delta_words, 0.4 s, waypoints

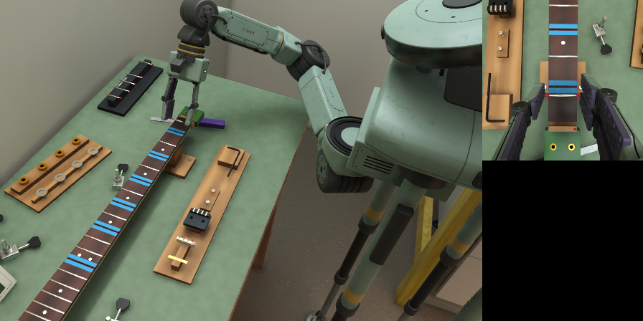R -92 708 849, -16 88 -45, -94 0 34, 45. Base. Camera 1750, 6 71 70, 100 -9 0

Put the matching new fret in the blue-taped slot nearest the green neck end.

R left 5 down 8 near 12 tipaway 0 close 2 B500500500
